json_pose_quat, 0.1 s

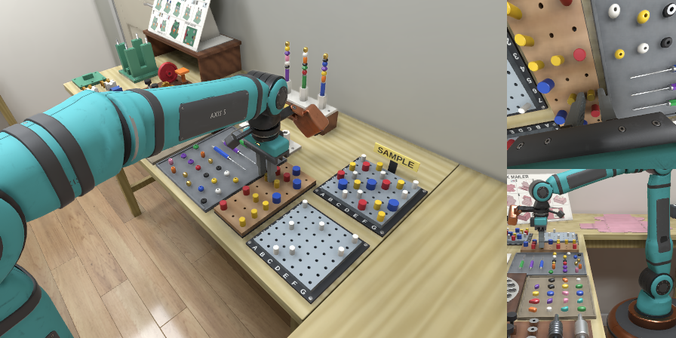R 604 204 21, 0 0 -100, -8 100 0, 24. Camera 232 -296 565, 42 64 -65, 80 -59 -6
{"arm": {"position": [0.604, 0.204, 0.021], "rotation": [0.001, -0.041, 0.999, 0.000], "gripper": 0.024}}

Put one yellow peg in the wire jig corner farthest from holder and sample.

{"arm": {"position": [0.605, 0.203, 0.018]}}
